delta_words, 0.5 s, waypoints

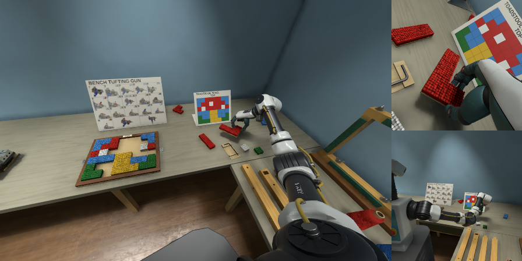R 280 522 583, 0 100 1, -83 0 56, 34, tips 15 22 124, 24 71 125, 6 70 125, -10 43 56, -22 42 51. Base. Head -26 38. Camera 600, 3 69 72, 100 -4 0

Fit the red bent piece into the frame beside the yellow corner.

R up 1 tipaway 0 close 15t501516497i500493499m500491498r500500500l501500501 B485519666 E501499
